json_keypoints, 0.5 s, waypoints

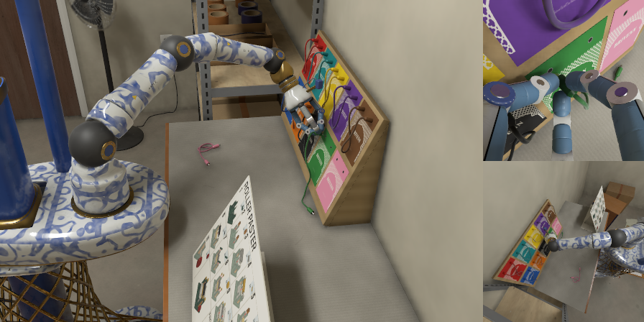R 712 217 185, 46 -52 -72, -86 -46 -23, 9, tips 0 -13 147, 12 4 147, -11 4 146. Base. Camera 327 -1026 963, 10 81 -57, 99 -12 -1
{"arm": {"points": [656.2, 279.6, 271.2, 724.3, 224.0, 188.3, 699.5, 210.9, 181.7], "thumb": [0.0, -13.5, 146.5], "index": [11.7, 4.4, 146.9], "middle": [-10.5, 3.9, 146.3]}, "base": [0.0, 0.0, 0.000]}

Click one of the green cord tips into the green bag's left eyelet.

{"arm": {"points": [664.7, 280.5, 268.7, 726.4, 222.2, 183.2, 709.0, 213.3, 179.1], "thumb": [0.0, -14.0, 146.5], "index": [3.0, 3.2, 143.2], "middle": [-1.4, 2.2, 142.2]}}
